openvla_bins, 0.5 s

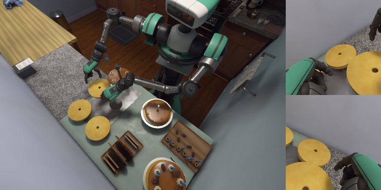R -331 -106 879, -4 65 76, -79 44 -42, 56, tips 15 -1 124, 15 95 126, 6 44 74, -10 40 66, -21 39 59. L -218 1 842, -27 27 92, 83 -42 37, 56, tips 15 2 124, 15 -95 126, 7 -43 74, -10 -40 66, -21 -39 60. Base. Camera 887, 1 -50 -87

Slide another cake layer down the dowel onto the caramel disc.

113 117 156 124 151 114 147 128 128 128 128 128 128 128 128 128 128 128 128 128 128 128 107 119 140 137 125 101 146 128 128 128 128 128 128 128 128 128 128 128 128 128 128 128 128 128 128
